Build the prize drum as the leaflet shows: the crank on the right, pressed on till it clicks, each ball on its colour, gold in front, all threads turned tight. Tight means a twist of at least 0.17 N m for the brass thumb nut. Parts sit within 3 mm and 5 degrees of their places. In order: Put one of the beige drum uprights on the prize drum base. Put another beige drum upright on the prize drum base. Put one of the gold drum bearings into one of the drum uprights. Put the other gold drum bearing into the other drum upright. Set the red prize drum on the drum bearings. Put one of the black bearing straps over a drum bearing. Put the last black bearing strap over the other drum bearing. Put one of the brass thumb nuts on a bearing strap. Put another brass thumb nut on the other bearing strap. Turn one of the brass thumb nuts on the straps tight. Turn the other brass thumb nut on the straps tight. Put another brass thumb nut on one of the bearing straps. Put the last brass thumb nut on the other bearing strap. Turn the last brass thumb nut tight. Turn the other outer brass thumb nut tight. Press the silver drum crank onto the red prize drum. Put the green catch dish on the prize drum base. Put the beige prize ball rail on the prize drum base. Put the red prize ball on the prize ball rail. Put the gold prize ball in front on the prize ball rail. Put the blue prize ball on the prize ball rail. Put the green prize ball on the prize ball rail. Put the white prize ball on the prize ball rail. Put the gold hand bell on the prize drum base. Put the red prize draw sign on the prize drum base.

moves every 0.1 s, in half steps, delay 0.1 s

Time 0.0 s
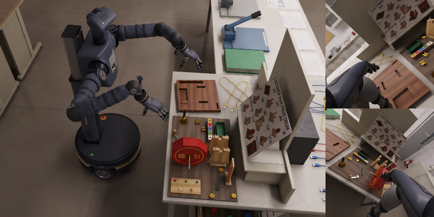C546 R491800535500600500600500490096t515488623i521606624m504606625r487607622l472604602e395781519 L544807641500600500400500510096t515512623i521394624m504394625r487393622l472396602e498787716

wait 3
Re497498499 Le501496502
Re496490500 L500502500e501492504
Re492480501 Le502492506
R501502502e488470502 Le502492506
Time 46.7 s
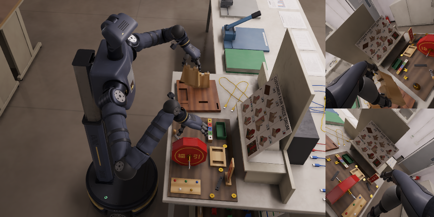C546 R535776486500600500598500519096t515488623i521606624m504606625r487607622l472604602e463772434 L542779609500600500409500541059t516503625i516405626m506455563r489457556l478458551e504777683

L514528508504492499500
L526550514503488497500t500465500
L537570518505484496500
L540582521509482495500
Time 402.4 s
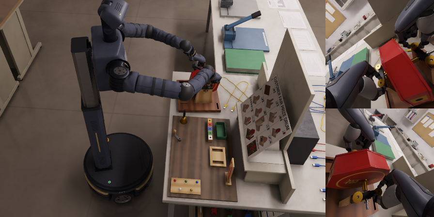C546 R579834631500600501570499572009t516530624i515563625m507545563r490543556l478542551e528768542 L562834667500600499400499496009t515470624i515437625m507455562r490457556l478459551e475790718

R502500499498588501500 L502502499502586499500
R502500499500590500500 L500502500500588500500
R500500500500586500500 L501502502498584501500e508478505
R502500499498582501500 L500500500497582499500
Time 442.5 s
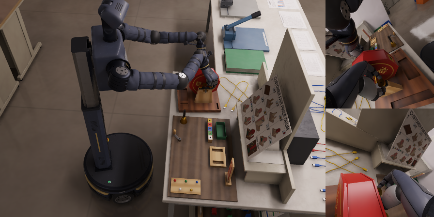C546 R579834630500600499578499437011t516528624i515563626m506544564r490543557l478542552e523776574 L562834667499600500486500599011t514472624i515435625m507455564r490457558l478458552e486794703

R500500500500464500500t500498500i501501500l500500499e512492457 L500500500502464499500t500502500i500498500
R500500500501420502500t500496500i500502500 L500500500502420499500t500503500i500497500r500499499
R497498499501398502500t500495500i500503500 L498500501502398499500m500500499
R497496499500392500500e510488396 L499498498500394500500i500499500m500501501r500500501l501500501e443554508
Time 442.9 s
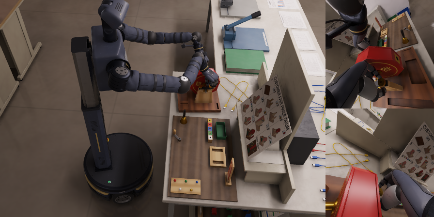C546 R579835631500600499596500472015t517524624i516565626m506544563r490543556l478542551e526775565 L563834668499600501448499586016t514474624i515433626m507455563r490457556l478458551e480798707

R499498496501392502500 L499498498499392498500m500501503r500502502
R501500497501392502500t498498500e501484423 L501500497500392500500m500501505r500503503l500500501e473546474
R501500497503402501500t498499500i500501500e501478444 L503500501502402499500m500500506r500503504l501503503
R502500499503418501500 L502500499502418499500i500499500m500501505r500501506l501502505
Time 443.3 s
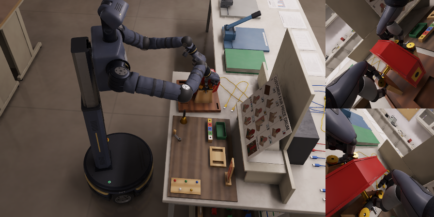C546 R579834631500600498586501550019t516522624i516567626m506544563r490543556l478542551e528772547 L562834667499600500402499522016t514475624i515432626m507456567r490460558l478459552e470809706

R504498499502430499500t500501500i500502500m500500501r500499501l501500501 L500500500502430499500t501500500m500500505l500501503
R502498499502434499500t500503500m500499504r500498502l500500501 L498502501501434502500m500501504l500500502
R500498500503434501500m500499506r500497503 L498502501501434502500m499500502r500500502l500500502
R500500500503434501500r500498503l500499501 L500502500503434501500m499500502r500500502
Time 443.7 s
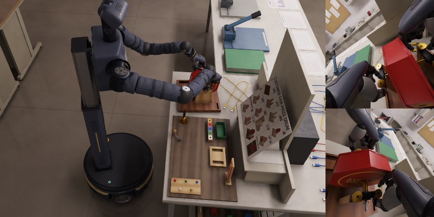C546 R579834631500600499548501588018t515523624i516569626m506544565r490541557l478541552e527771542 L563834668500600499405500469016t515475624i515431626m507457573r490460564l478461556e472814698

R500500500500434500500i499500500m500500504r500501504l501497503 L499502498503434501500e531498450
R499500503500452500500r500501504l501498503 L499502498503452501500r500500501l500500502
R499500503502480499500m500500502l501499503
Ri500500499r500500502
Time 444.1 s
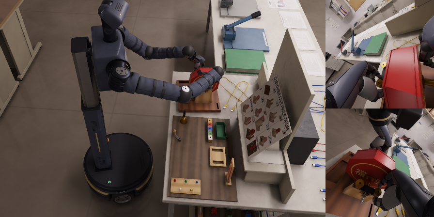C546 R579834631500600500511500599017t515524624i515569626m506543570r490541562l478539555e527775548 L563834668500600500425500434016t515475624i515431626m506457574r490460565l478461559e477814688

Rl501500502 L498500501501500502500
hold
Rl500500501
L500500500
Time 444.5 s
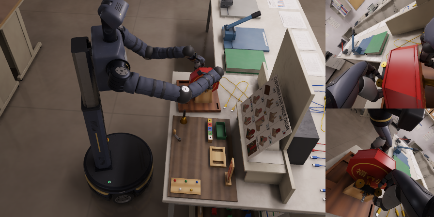C546 R579834631500600500511500599016t515524624i515568625m506543571r490541563l479539557e527776548 L563834668500600501425500434016t515475624i515431626m506457574r490460566l478461559e477814688

L499500503
L499500509
R500498500498500501500 L499500515e499494515
Ri500502501 L500500511498502501500
hold
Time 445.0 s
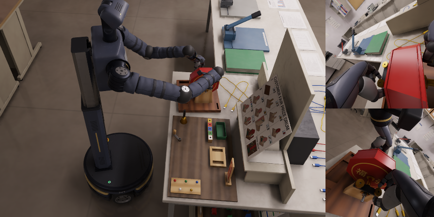C546 R579834630500600499511501599016t515524624i515568625m506543571r490541563l479539557e527775549 L562834670500600500425500434016t515475624i515431626m506457574r490460566l478461559e477813690

Ri499501501 L500500500500500500500
hold
Rt500505500i500494500m500500503r500499503l500500503 Lt500495500i500506500
Ri501492499
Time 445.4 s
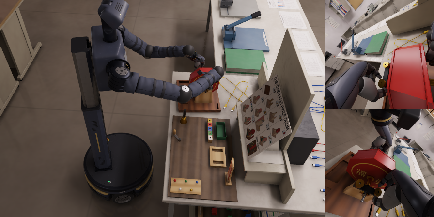C546 R579834631500600499511501599017t515524624i515570626m506543571r490541563l479539557e527775549 L563834670499600500425500434016t515475624i515431626m506457574r490460566l478461559e477813690

Ri501492499 Lt500499500i500506500
Rt500499500i501493500 Lt500501500i500506500
Rt500504499i500496499r500500499l501500500 Li500506500
Rt501510497i501492497m500501498r500500498l501500498 L500500500t500494499i500504499
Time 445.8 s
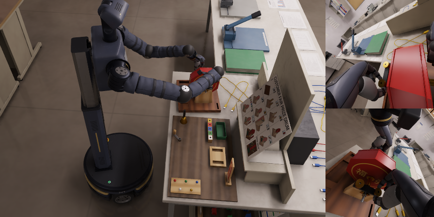C546 R579834631500600499511501599012t515527625i515563626m506543574r490540566l478539560e527775549 L562834670499600500425500434012t515474625i515437626m506457574r490460566l478461559e477813690

Rt501516496i502489496m500500497r500500497 Lt501488497i501507497m500500498r500499498l501500499
Rm500500497r500500497l501500497 Lt501483496i502511496m500500497r500500497l501500497
R500500500m500500497r500500497 Lt502485496i502512496
Rt500513497i501488496m500500497r500500497l501500497 Lt502485496i502513496m500500497r500500497l501500497
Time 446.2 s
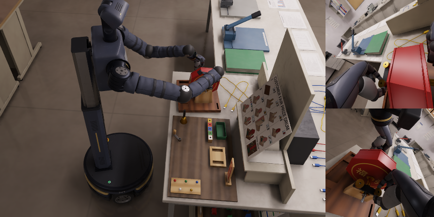C546 R579834631500600499511501599010t516528624i516563625m506543571r490540564l479539558e527775549 L562834670499600500425500434010t514472624i515438626m506456573r490460564l479461558e477813690

R500500500500502500500m500500497r500500497 Lm500500497r500500497l501500498
Lm500500497l500500498
R500500500500510500500m500500497r500500497l500500498 L500500500500510500500m500500497r500500497l500500498
R500500500499534498500 L503500497500536500500
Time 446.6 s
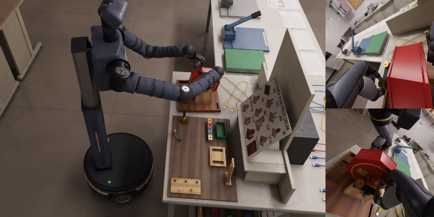C546 R579834631500600499512501599010t516528624i515562625m507544568r491540560l480539555e527775548 L562834670499600500424500434009t514472624i516438626m506456569r491460561l479461555e477813690

R500500500499556498500e505472468 L504498494500558500500m500500497r500499497l500499498
R500500500500566500500t502512497i502490497m500500497r499501498l500501498e502476471 L502500495498566501500
R503500501502568499500t503510498i501491498 L502500495498566501500t500486496m500500497l500499498
R503500501502568499500t504512497i501490497m500501498 L500500496498566501500t499486496m500500497r499499499
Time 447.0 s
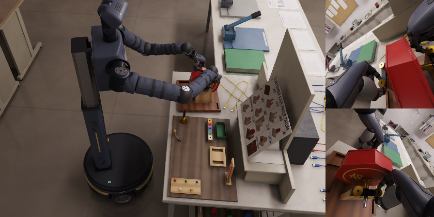C546 R579834630500600499546501589010t513528624i516562625m507544565r490540558l479539553e527772543 L563834669499600500406499467010t516472624i515439625m506456566r491460558l479460553e473813697

R500500500500572500500r500502499l500501499 L500500496497572499500
R500500500500578500500m500501499 L499500496497578499500
R500500500500582500500t504513496i502489496 L497500497498582501500m500499499r500498499l500499499
R500500500500588500500r500502499l500501500e501510555 L497500497498588501500
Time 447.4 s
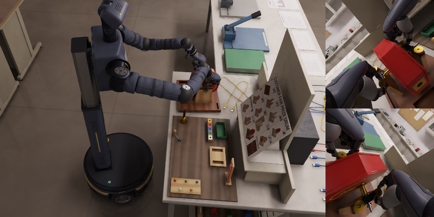C546 R579834630500600499586500552010t514529624i515562625m507545563r490541556l478541551e528771544 L563834668499600501402499521009t516472624i515439625m506456563r490459557l478459551e471809706

R500500500500594500500 L497500499498592501500
R500498500499596498500t503512497e496506582 L498500501498594501500
R500498500497596499500 L497498499498594501500
R500498500498594501500 L497498499498594501500
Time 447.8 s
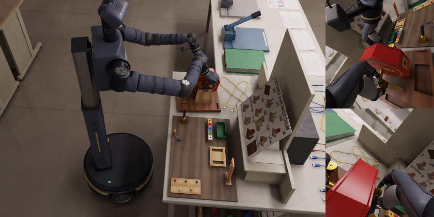C546 R579834630500600500599500486010t515529624i516562625m507545562r490543556l478542551e527773558 L563834667499600501437499578010t516471624i515438626m506455562r490457556l478458551e476801709

R496498500498576501500 L497498499498576501500
R496498500498540501500 L497498499500540500500
hold
Rt503510498i501491498
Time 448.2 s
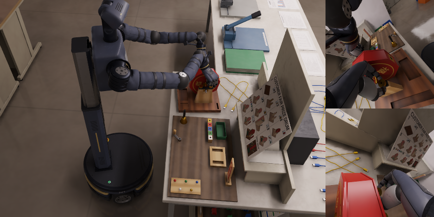C546 R580834630500600499578499438010t515529624i516562625m507545562r490543556l478542551e524775574 L563834667499600500485500599010t515471624i515438626m506455562r490457556l478458551e486795703

Rt503506499i500494499 L498498501
Rt502505499i500495499m500500502r500500501
Rr500499502l501499501
R496498500m500500503l501499502
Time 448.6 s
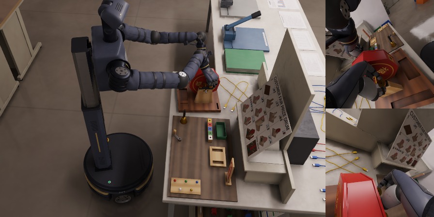C546 R579834630500600499578499437010t516529624i515563625m507545563r490543556l478542551e524775574 L563834667499600500486500599010t515471624i515438626m506455562r490457556l478458551e486794703

Rr500499502
hold
R498498501
hold
Rt500504499i500495499 Lt500490497i502511496
Rt500501500i500498500 Lt500496499i501504499
R498498501500496500500t500499500i500501500 L498498501500496500500t500501500i500499500
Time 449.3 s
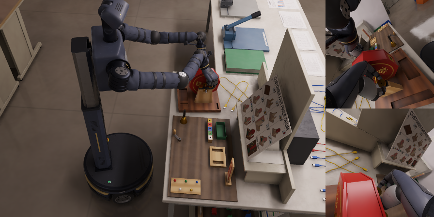C546 R579834630500600499578499437010t516529624i515564626m507545565r490542558l479541553e524775574 L563834667499600500486500599010t515471624i515438626m506455562r490457556l478458551e486794703

R500498500500458500500t500498500i500502500e512490453 L498500501500458500500t500502500i500498500
R500498500500414500500t500496500i500503500 L500500500502412499500t500503500i499497500
R497498499501394502500 L499498498502394499500t500504500i499497500e434550529
R497500499501392502500i500503500m500500501r500500501l500500501 L499498498500392500500t500503500i500496500m500500502r500501502l500501501e445558501
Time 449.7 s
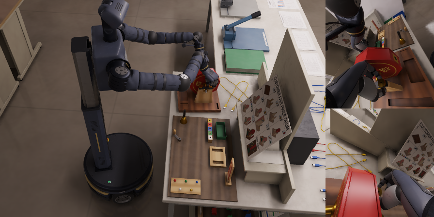C546 R579834631500600499594499466014t516527624i515566626m507545565r490542558l479541553e526773565 L563835668499600501454499589014t515474624i515435626m506455562r490457556l478458551e479799707

R499500498503394501500m500500502r500500503l500500503e505484411 L500500500500394500500t500501500m500501507r500502506l501502505
R502500499503396501500t499500500m500499506r500500504 L503500501501396497500m500501505r500501505l500501504
R502498499503406501500l500500503e501478451 L503500501501406497500t500499500m500501508r500501503l501501506
R502498499503420501500m499499505 L502500499502422499500r500502503
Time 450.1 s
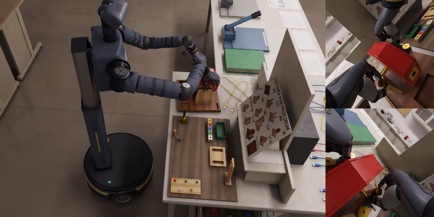C546 R579834631500600498590501544017t516525624i515569626m507544568r490542561l478541555e528770546 L562834668499600500404499528017t515476624i515431626m506456568r490459561l478460554e470809706

R502498499502430499500r499500502l500500502 L500500500503432501500i500501499m500500505r500502504l501501504
R500500500502434499500m500500502 L500500500503434501500r500501503l500500502
R502500499501436502500m500500502r500500502 L499502498503434501500i500501500r500500502
R500500500501434502500r500499501l500499501 L499502498503434501500m500500501r500499501
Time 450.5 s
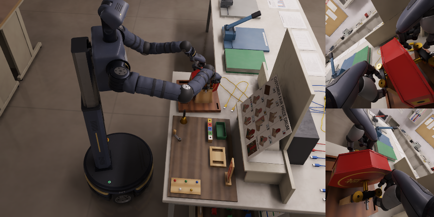C546 R579834631500600499552501585017t515525624i515570626m506543573r490542564l478541558e528769542 L563834668500600500404499473016t515475624i515431625m506457573r490461564l479461559e472814698

R500498500502434499500r500499501 L499500498503436501500r500499501
R498500501502456499500r500499501 L499500498501456502500e520494469
R499500503500482500500l501499501
Ri500499499
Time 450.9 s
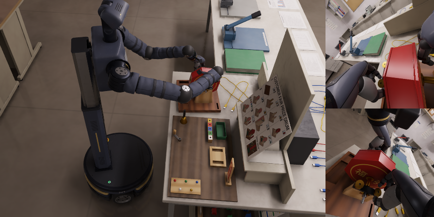C546 R579834631500600500512500599017t515525624i515570626m506543574r490541565l478540559e527774548 L563834668500600499424499435016t515475624i515431626m506457574r490460566l479461559e477814688

hold
L500500500502500499500
hold
R502500499
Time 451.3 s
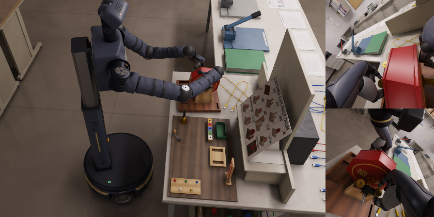C546 R579834631500600500510500600016t515525624i515568625m506543574r490541566l479539560e527774549 L563834668500600500425500434016t515475624i515431626m506457574r490460566l479461559e477814688

R502500499
Ri499501501
R500500500
hold
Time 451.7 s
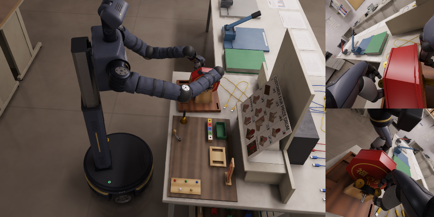C546 R579834631500600499510501599016t515525624i515569626m506543574r490541566l479539560e527775549 L563834668500600500425500434016t515475624i515431626m506457574r490460566l479461559e477814688

hold
Rt500505500i501492499 Lt500495500i500506500
R500500500 L498500501498500501500
R500500500500502500500 Li500506500
Rt500499500 L500500500500502500500t500501500i500506500
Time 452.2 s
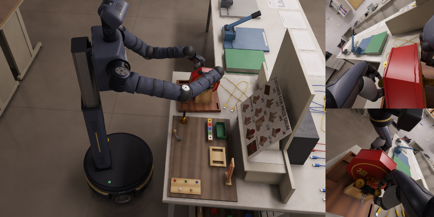C546 R579834631500600499510501599011t515527624i515564625m506543574r490541566l479539560e527775549 L562834668499600500425499434012t515473624i515435626m506457574r490460566l479461559e477814688

Rt500505499i500496499m500500499l500500499 L500500500t500498499i500504499
R500500500500506500500t501510497i501492497m500500497r500500498l500500498 L500500500500506500500t501492498i501508497m500500498r500500499l500500499
R500500500500530500500t501514496i501489496r500500497l501500497 L500500500500528500500t501486497i502512496m500500497r500500497l501500497
R500500500499554498500m500500497 L500498500500554500500t501486497i502512496
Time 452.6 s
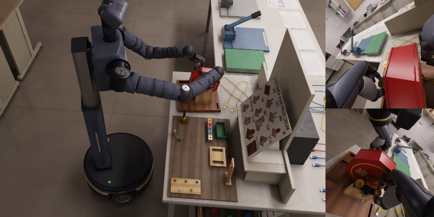C546 R579834631500600499513501599010t515528624i516562625m506543573r490540565l479539559e527774548 L562834668499600500423499436010t515473624i515438626m506457574r490460566l479461559e477814688

R500498500499564498500m500500497r500500497l501501497e504466471 L499498498499566498500m500500497r500500497
R500500500502566499500m500500497r500500497e501482480 L502500499497568499500i502513496m500500497r500500497l500500498
R500500500503568501500m500500497l500500498e498502490 L502500499498566501500t498487497i502514496m500500497l500500498
R501500502501572502500t503513497m500500497r500500497l500500498 L502500495498570501500t499490497i502510497m500500497r500500497l500500498
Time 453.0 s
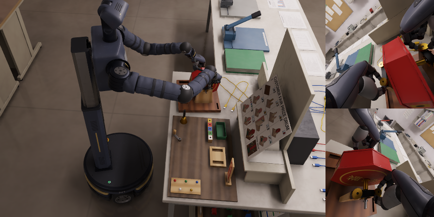C546 R579834630501600499554501584009t514528624i515561624m506544569r490540561l479540555e528770542 L562834668499600501403499476006t516469624i515439625m506456570r490460562l479461556e472813698

R501498502500576500500 L502500493497576499500t500491497i502511496m500500497r500500497l500499498
R500498504501582497500t505514497i501492498m500500497r500501497l500501498 L499500492496582500500t502494498m500500497l500499498
R498498505501588497500 L495498491496588501500i502510497m500500497r500499498l500499498
R498498505500592500500 L495500491498594501500t502496499m500500497l500499498
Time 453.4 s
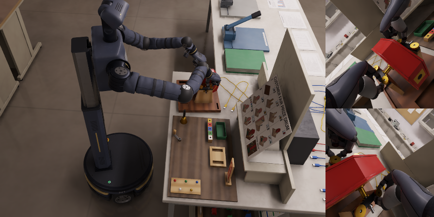C546 R580834630500600499591500541010t512527624i516560624m506544566r490540558l479540553e528771545 L563834668500600501405499532000t514461622i516444624m507456566r491460558l479460553e471808707

R498500505500594500500t506515496m500501498r500501499l500501499 L497500492498594501500t502496499m500499498r499499499
R499500503500596500500e492508595 L498500494498594501500t502496499i501504499m500499498r499499499l500499499
R498500501498596501500 L496500495498594501500t501496499i500503499
R496500501498584501500t505513497m500501499r499501499l500501499 L495500498498584501500i500504499r500499499
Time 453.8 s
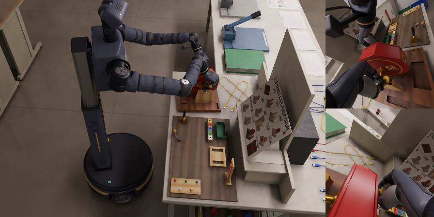C546 R580834630500600501596500472009t513529624i515562625m506544564r490542557l478541552e527774561 L563834668500600501449499586000t515459621i518451622m507455563r490459557l478459551e478800708

R496500501498548501500 L495500498498548501500t501495499r500498499
hold
Lt501501502i499497503m500501512r500502510l501503509
Lt501500502
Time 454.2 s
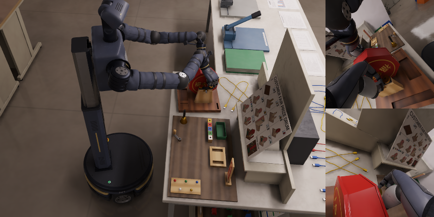C546 R580834630501600500578499437010t514529624i515562625m506545563r490543556l478542551e524775574 L563834667501600499485501599000t514461622i517450623m507455562r490457556l478458551e486795703

Rt503510497i501491497 Lt501505501i499494502m500500507r500501505l500501505
Rt501504499i500496499 Lt501513501i498479500m499500503r500500502l500500502
R498500501501498502500t500499500i500501500 L496506501501498504500t501512500i498475499r500500501
R498500501501462502500t500498500i500501500 L498506501503462503500t500509500i498475498
